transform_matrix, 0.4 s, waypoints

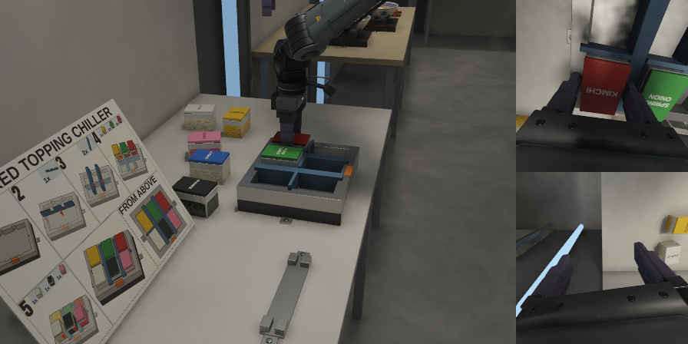R 255 -194 296, 0 0 -100, 0 100 0, 94. L 144 320 84, 1 0 -100, 17 99 0, 66. Base. Camera 58 1447 594, 13 -87 -47, -99 -14 -2
right matrix: -1.000 0.000 0.000 0.255 0.000 1.000 0.000 -0.194 0.000 0.000 -1.000 0.296; gripper: 0.094
left matrix: -0.985 0.170 0.007 0.144 0.170 0.985 0.003 0.320 -0.007 0.004 -1.000 0.084; gripper: 0.066
base: 0.000 0.000 0.000

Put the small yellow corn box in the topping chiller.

left matrix: -0.968 0.250 0.008 0.154 0.250 0.968 0.002 0.308 -0.007 0.004 -1.000 0.120; gripper: 0.078
